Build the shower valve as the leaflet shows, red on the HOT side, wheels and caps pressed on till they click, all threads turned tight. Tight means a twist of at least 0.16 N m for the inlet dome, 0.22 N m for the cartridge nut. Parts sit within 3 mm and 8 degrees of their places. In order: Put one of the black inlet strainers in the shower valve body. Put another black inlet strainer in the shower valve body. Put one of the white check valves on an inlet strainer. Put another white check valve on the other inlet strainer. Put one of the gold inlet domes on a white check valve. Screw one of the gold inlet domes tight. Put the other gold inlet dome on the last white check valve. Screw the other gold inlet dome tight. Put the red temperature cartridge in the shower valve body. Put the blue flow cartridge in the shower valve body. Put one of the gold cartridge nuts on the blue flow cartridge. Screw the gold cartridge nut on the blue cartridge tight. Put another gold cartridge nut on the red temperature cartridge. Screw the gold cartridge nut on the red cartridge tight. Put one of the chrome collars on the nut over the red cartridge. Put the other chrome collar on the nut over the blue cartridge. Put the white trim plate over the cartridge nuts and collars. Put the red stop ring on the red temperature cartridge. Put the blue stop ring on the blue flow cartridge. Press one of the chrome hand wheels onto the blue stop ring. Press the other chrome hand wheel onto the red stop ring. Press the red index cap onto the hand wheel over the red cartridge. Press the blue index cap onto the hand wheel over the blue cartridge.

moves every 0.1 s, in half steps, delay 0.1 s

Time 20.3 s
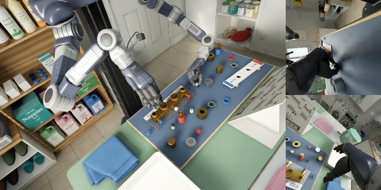C545 R480618365500600500566500425096t515488623i521606624m504606625r487607622l472604602e396604365 L538687437510571430599500515006t515469625i515439627m507457574r490459566l478461559e522626536

Lt501490497i501510496m500500497r500500497l501499498
Lt501487496i501512496
Lm500500497r500500497l501499497
Lt502487496m500500497r500500497
Li502512496m500500497l500500498
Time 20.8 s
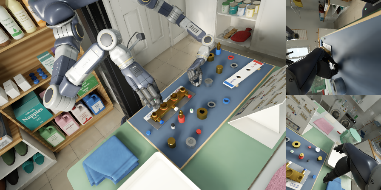C545 R480618365500600500566500425096t515488623i521606624m504606625r487607622l472604602e396604365 L538687437510571430599500515004t515468624i516441626m507457571r490459563l479460557e522626536

Lm500500497r500500497l500500498
hold
Lt501488497m500500497r500500497l500499498
hold
hold
Lm500500497r499499498l500499498
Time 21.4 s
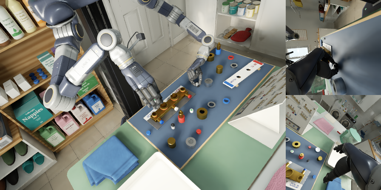C545 R480618365500600500566500425096t515488623i521606624m504606625r487607622l472604602e396604365 L538687437510571430599500515005t515468624i516441626m507456566r490459558l479459553e522626536

hold
hold
L498492501m500499499r500498499
L498484501
L498474501
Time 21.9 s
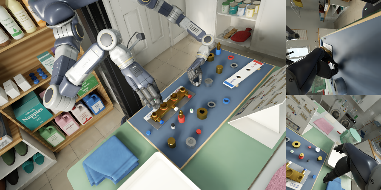C545 R480618365500600500566500425096t515488623i521606624m504606625r487607622l472604602e396604365 L538686437510571430599500515005t515468624i516440626m507456563r490458556l478458551e522626537

L498468501
L498472501
L497480502
L493488512507500500500
L491494518516500502500e520476508
